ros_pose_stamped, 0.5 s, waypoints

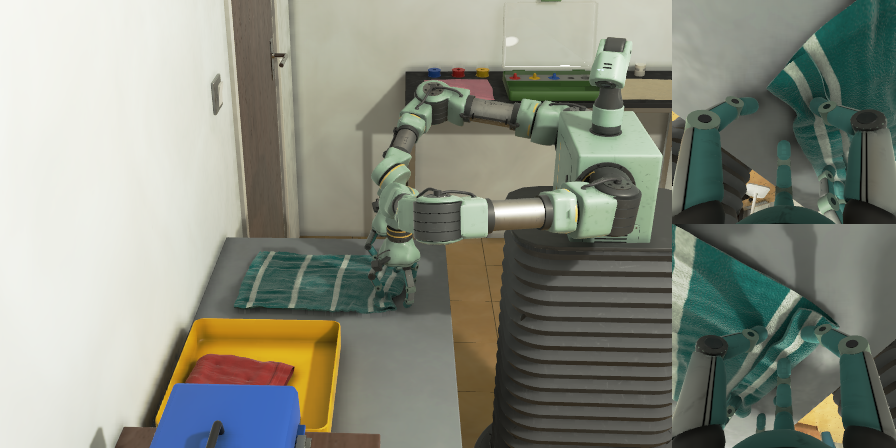R 494 -78 825, -1 0 -100, -100 6 1, 44, tips 0 -30 147, 26 15 146, -26 15 146. L 472 72 823, 0 0 -100, 100 -6 0, 66, tips 0 41 146, 36 -21 146, -36 -21 146. Base. Camera 445 1838 1891, 9 -89 -45, -100 -8 -2
right_pose: {position: {x: 0.4944, y: -0.0778, z: 0.8247}, orientation: {x: 0.684, y: -0.729, z: -0.003, w: 0.003}}
right_gripper: {position: 0.0442}
right_thumb: {thumb_x: 0.0000, thumb_y: -0.0300, thumb_z: 0.1466}
right_index: {index_x: 0.0263, index_y: 0.0152, index_z: 0.1463}
right_middle: {middle_x: -0.0259, middle_y: 0.0149, middle_z: 0.1464}
left_pose: {position: {x: 0.4724, y: 0.0716, z: 0.8227}, orientation: {x: -0.728, y: -0.686, z: -0.001, w: 0.001}}
left_gripper: {position: 0.0665}
left_thumb: {thumb_x: 0.0000, thumb_y: 0.0413, thumb_z: 0.1464}
left_index: {index_x: 0.0356, index_y: -0.0207, index_z: 0.1463}
left_middle: {middle_x: -0.0357, middle_y: -0.0207, middle_z: 0.1463}
base: {forward: 0.0000, left: 0.0000, turn_left: 0.000}

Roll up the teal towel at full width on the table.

right_pose: {position: {x: 0.4946, y: -0.0777, z: 0.8261}, orientation: {x: 0.684, y: -0.729, z: -0.003, w: 0.003}}
right_gripper: {position: 0.0440}
right_thumb: {thumb_x: 0.0000, thumb_y: -0.0295, thumb_z: 0.1465}
right_index: {index_x: 0.0257, index_y: 0.0148, index_z: 0.1463}
right_middle: {middle_x: -0.0254, middle_y: 0.0148, middle_z: 0.1464}
left_pose: {position: {x: 0.4635, y: 0.0718, z: 0.8238}, orientation: {x: -0.731, y: -0.683, z: -0.001, w: 0.002}}
left_gripper: {position: 0.0667}
left_thumb: {thumb_x: 0.0000, thumb_y: 0.0416, thumb_z: 0.1462}
left_index: {index_x: 0.0357, index_y: -0.0208, index_z: 0.1462}
left_middle: {middle_x: -0.0359, middle_y: -0.0206, middle_z: 0.1463}
